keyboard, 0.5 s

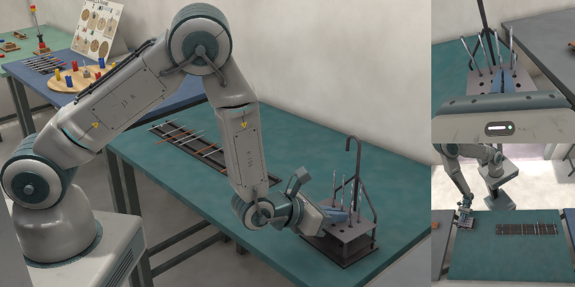R 226 633 843, 86 39 34, 37 0 -93, 3. Base. Camera 1522, -3 46 89, 100 7 0

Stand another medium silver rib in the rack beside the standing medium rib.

> a1 z15
